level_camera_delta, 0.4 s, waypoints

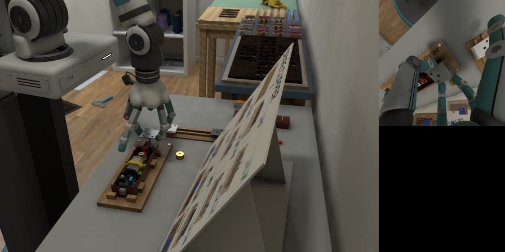R -102 499 844, 0 100 0, 98 0 -21, 45, tips 0 -31 147, 110 -36 130, 18 25 147, -18 24 146, -112 -37 129. Base. Camera 1364, 0 50 87, 100 0 0

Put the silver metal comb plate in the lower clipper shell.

R500513501500500500485t500507498i501500499m499496499r503495499l500500500 B500500500
